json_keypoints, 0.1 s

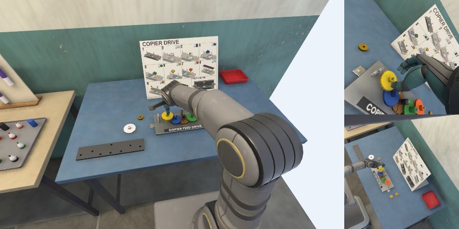R 512 88 83, 4 -3 -100, 100 1 4, 33, tips 13 17 105, 20 62 105, 6 62 105. Base. Head -9 47. Camera 18 146 573, 68 -11 -73, -16 -99 0
{"arm": {"points": [507.0, 91.7, 202.8, 485.7, 88.0, 81.9, 538.3, 88.6, 84.0], "thumb": [12.8, 16.6, 105.0], "index": [19.8, 62.1, 105.2], "middle": [5.6, 61.7, 105.5]}, "base": [0.0, 0.0, 0.000], "head": [-0.161, 0.814]}

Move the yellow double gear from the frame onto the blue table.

{"arm": {"points": [506.7, 92.0, 198.8, 486.6, 88.7, 77.9, 537.0, 89.3, 80.0], "thumb": [12.9, 20.1, 105.0], "index": [19.8, 59.7, 105.2], "middle": [5.5, 59.3, 105.5]}, "base": [-0.1, 0.1, 0.000]}
